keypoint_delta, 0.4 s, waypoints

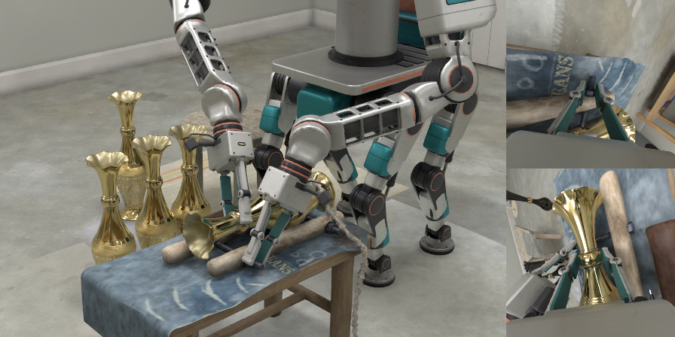R -35 782 1573, 11 77 -63, -51 59 63, 49. L 1 825 1487, -42 82 -37, -61 -57 -55, 21. Camera 1152, 0 39 92, 100 0 0

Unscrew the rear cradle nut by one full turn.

R500500500493508509507492492 L470485473560550550552519544
